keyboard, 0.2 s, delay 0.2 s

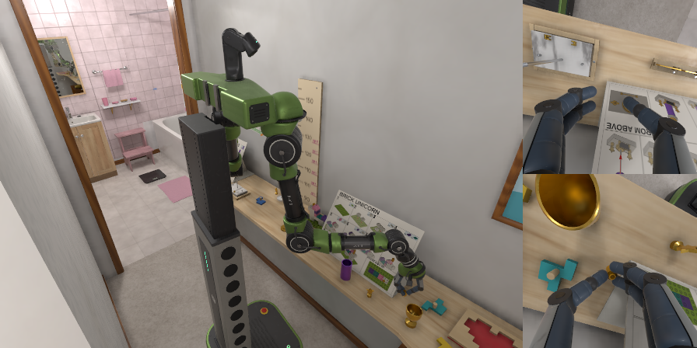R 513 968 788, 0 100 -1, -91 0 41, 3, tips 0 -11 144, 12 8 146, -12 10 146. L -272 870 1796, 0 100 0, -70 0 72, 37, tips 0 28 146, 12 -27 147, -12 -27 146. Base. Camera 1893, -2 47 88, 100 5 0

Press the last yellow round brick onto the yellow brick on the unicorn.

R> a32 r9 w41 e1 x3
